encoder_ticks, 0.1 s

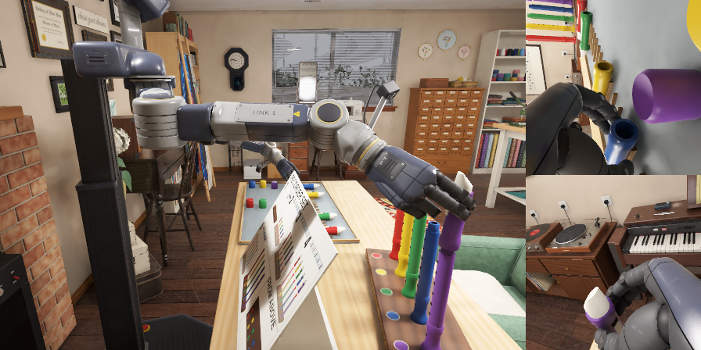R joints 81 86 -89 56 42 -39 119, 539 -765 310, 79 -17 -59, -21 -98 0, 21, tips 16 28 124, 23 64 125, 6 63 125, -10 42 56, -22 42 51. L joints 31 54 -68 33 116 -57 -148, 661 170 27, 66 -23 -72, 26 96 -7, 37, tips 15 -21 124, 24 -73 125, 6 -73 125, -10 -40 67, -21 -39 60. Torso joints 676. Base. Camera 128 -1125 496, 26 92 -29, 96 -27 -1
2969,3029,1039,2687,2526,1599,3398,21,16,28,124,23,64,125,6,63,125,-10,42,56,-22,42,51,2399,2665,1276,2425,3368,1396,364,37,15,-21,124,24,-73,125,6,-73,125,-10,-40,67,-21,-39,60,676,0,0,2048

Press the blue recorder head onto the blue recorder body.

2967,3028,1038,2683,2529,1599,3395,6,16,51,116,22,51,121,6,52,121,-11,42,56,-21,41,51,2399,2665,1276,2425,3367,1396,364,38,15,-20,124,24,-73,125,6,-74,125,-10,-41,66,-21,-39,60,676,0,0,2048
